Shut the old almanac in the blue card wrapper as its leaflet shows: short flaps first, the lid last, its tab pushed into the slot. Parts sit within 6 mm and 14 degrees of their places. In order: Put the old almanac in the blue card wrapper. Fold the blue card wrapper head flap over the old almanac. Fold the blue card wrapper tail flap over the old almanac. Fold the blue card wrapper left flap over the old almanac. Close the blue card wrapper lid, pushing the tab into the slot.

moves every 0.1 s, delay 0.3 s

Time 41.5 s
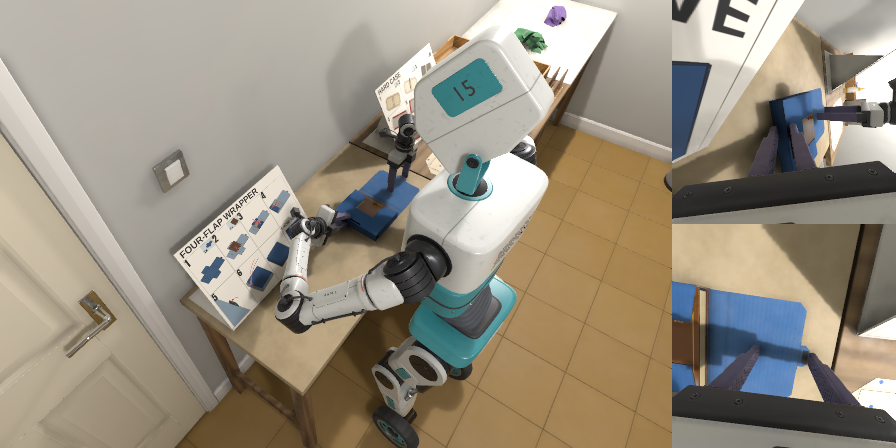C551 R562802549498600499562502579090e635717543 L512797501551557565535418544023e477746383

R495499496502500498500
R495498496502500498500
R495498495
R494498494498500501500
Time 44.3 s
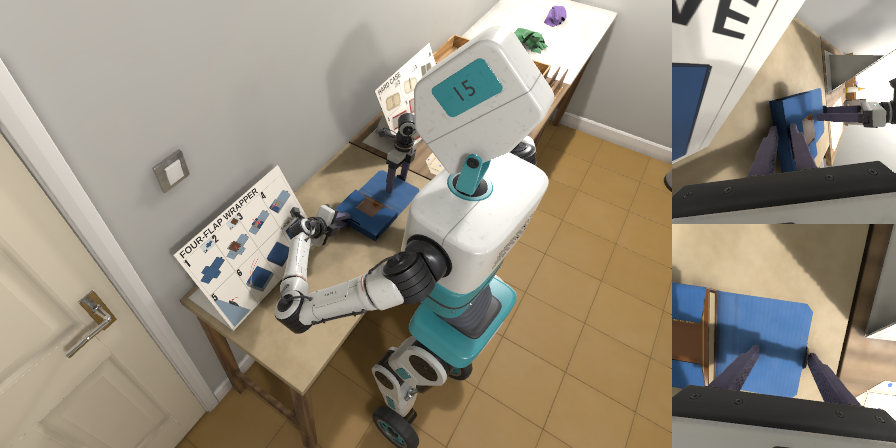C551 R560801546496600495562507578090e635718542 L512797501551557565536418544023e477746383

R498493499
R500497502
R503503505
R502506504
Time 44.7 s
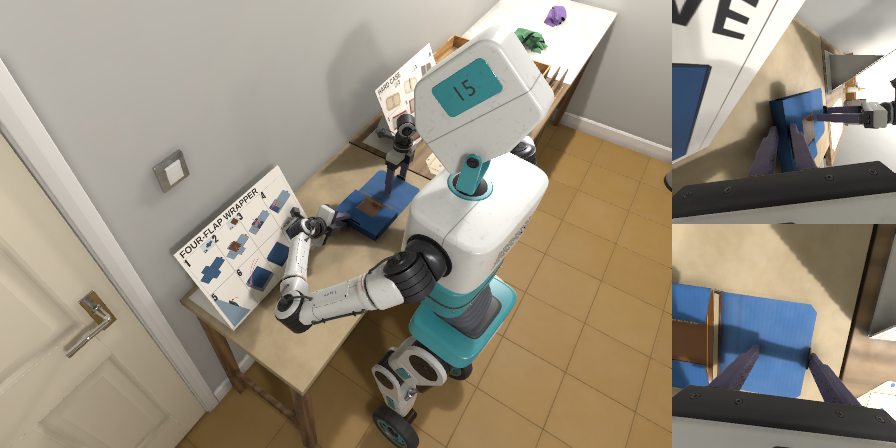C551 R559800545496600495562507578090e635718543 L511797501551557565536418544023e477746383

R498507500
R496505497
R496501497
R496493498
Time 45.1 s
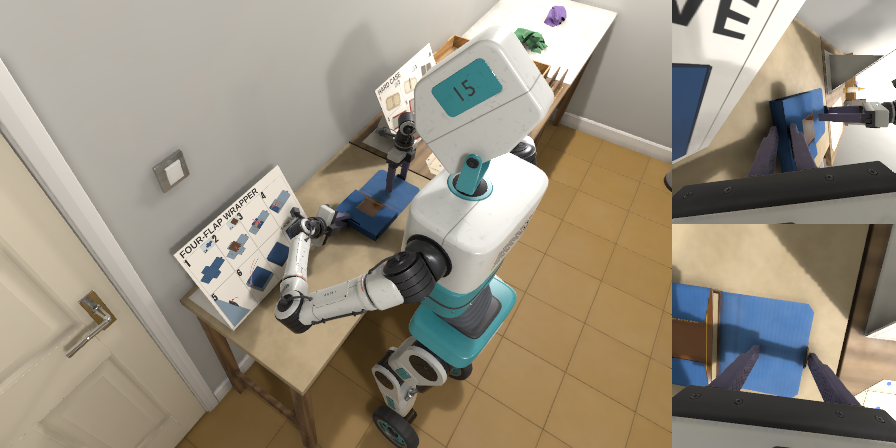C551 R560800546495600494562508578090e636718542 L511797501551557565536418544023e477746383

R496485498499500501500
R496477497494500505500
R495472496489500508500
R494466494488500509500
